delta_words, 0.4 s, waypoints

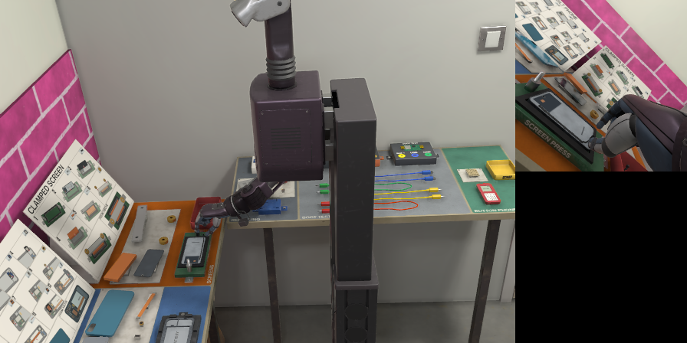R -252 1023 1374, -45 89 2, -89 -45 4, 9, tips 13 24 105, 13 54 105, 5 36 62, -8 34 55, -18 33 50. Base. Camera 1072, -4 51 86, 100 8 0

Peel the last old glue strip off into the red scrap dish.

R down 8 tipaway 0 open 1t500500500i500501500m500500500r500500499l500500500 B500500500
